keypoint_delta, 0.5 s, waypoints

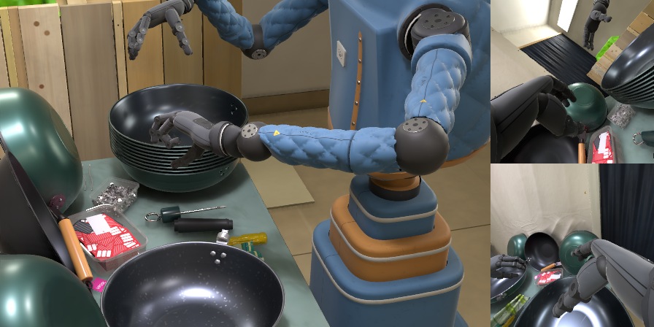R -177 700 1684, 14 64 -75, -94 -15 -30, 96, tips 17 -13 122, 29 106 124, 6 107 125, -18 107 121. L -140 787 1384, -64 74 21, 55 62 -56, 44, tips 17 -16 124, 26 -77 125, 6 -77 124, -13 -40 66. Camera 1008, 1 51 86, 100 -1 0

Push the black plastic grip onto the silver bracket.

R500500500500500500500500500 L527580548507502448544544504t500501500i500500500m500500500r500500499
